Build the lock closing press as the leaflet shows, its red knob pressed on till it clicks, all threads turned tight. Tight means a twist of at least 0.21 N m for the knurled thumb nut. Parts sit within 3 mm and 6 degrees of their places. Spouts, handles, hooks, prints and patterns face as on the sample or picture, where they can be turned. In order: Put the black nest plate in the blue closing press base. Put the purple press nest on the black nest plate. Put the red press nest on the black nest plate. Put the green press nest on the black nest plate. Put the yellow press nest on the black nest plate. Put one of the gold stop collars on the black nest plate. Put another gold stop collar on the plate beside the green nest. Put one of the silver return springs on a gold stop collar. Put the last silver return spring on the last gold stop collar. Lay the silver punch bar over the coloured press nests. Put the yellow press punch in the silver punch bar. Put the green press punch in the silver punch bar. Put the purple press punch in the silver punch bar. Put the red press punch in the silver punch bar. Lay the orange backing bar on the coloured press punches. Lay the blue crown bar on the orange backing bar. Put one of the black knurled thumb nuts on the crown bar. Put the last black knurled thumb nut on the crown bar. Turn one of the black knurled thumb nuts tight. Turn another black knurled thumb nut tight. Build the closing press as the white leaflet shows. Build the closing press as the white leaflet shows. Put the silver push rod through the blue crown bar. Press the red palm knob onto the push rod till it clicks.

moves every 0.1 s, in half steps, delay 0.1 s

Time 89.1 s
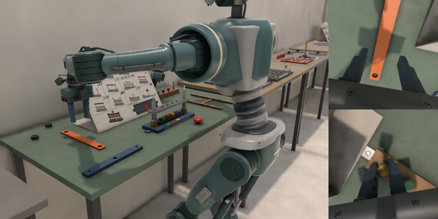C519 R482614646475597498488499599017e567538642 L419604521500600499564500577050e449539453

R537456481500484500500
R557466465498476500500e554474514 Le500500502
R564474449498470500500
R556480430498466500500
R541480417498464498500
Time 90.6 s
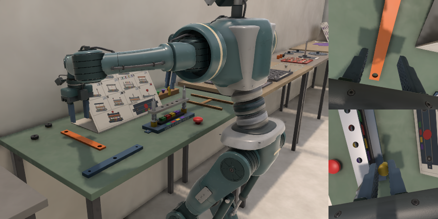C519 R506591586485597479418500557017e572524643 L419604520500600499564500577050e449538453

R511506433500476500500
R507518460500486500500
R504516482498494500500
hold
hold
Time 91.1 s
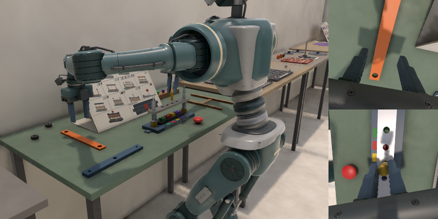C519 R508593570490597476408500540017e562525639 L419604521500600499564500577050e449538453

hold
R500510502502500498500
R500520502
R500522500502500498500
R500520500e494502499
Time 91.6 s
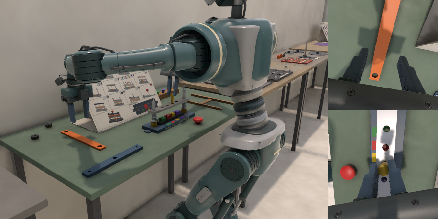C519 R508596570491597477408501540017e561526639 L419604520500600499564500577050e449538453

R500526500e493506496
R500532500
R500528500
R500518500
R500510500
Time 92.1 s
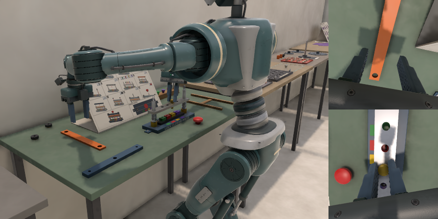C519 R508603570491597478408501540017e560529639 L419604521500600499564500577050e449538453

hold
hold
R500500500500500500510
R500500500500500500509
hold
hold
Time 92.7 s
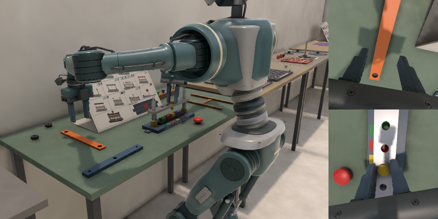C519 R508603570491597478408501540026e560530638 L419604520500600499564500577050e449538453

hold
hold
R500478508500498500500
R500460520502496500509
R498468549504492499500
R498484577507488497500
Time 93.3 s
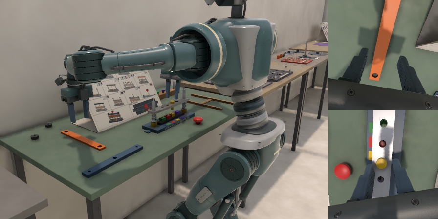C519 R508598574491597479407500538035e562527639 L419604520500600499564500577050e449538453

R497496598507484497500
R497500608509482498500
R497500610509480496500e538496512
R495500609509480496500e531494509
R493502609511482498500e520496504
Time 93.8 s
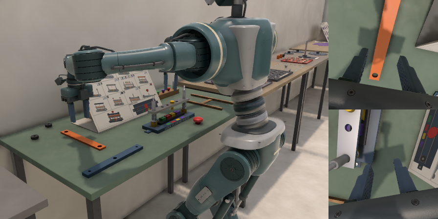C519 R507597602497599484403501522035e573527644 L419603521500600499564500577050e449538453

R488504610510482500500
R481504608510480500500
R473504607511480498500
R465506603511480498500
R458510599510480500500
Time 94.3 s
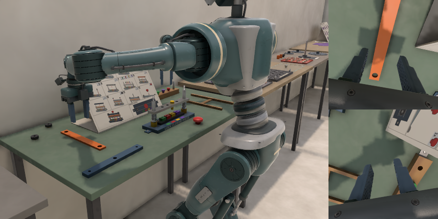C519 R502598632501600493400501505035e575527644 L419604521500600499564500577050e449538453

R454514597510482502500
R454520588508484502500
R466528564506488501500
R477532538506492501500
R488522516 L500500500
